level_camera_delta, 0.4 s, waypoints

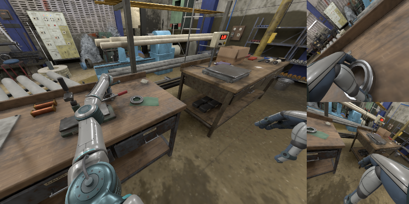R 334 259 177, -21 97 8, 33 0 94, 93, tips 15 -10 122, 21 103 119, 4 105 123, -13 105 119, -28 101 98. L -381 485 750, 0 100 0, 64 0 -77, 93, tips 15 11 122, 21 -105 118, 4 -107 122, -13 -103 119, -28 -96 101. Camera 500, 0 59 81, 100 0 0

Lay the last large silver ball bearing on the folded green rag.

L500491501500500500493t496461499i499527505m501519502r501507502l500500500
